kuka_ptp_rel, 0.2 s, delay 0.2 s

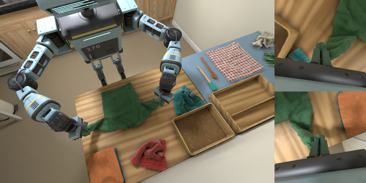R joints 109 42 -91 76 93 -70 -48, 626 -254 922, 17 22 -96, 98 -16 13, 4. L joints 105 39 -85 78 82 -74 -29, 631 239 913, 21 -13 -97, -91 -38 -14, 4. Torso joints 435. Base. Camera 888 6 1704, -45 13 -88, 37 93 -5

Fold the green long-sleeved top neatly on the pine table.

R: PTP_REL {A1 -1.04, A2 1.73, A3 0.52, A4 -0.07, A5 1.66, A6 -0.85, A7 -4.43}
R: GRIP(6.2)
L: PTP_REL {A1 -1.22, A2 1.76, A3 0.77, A4 0.10, A5 2.52, A6 -0.54, A7 -8.09}
L: GRIP(1.0)
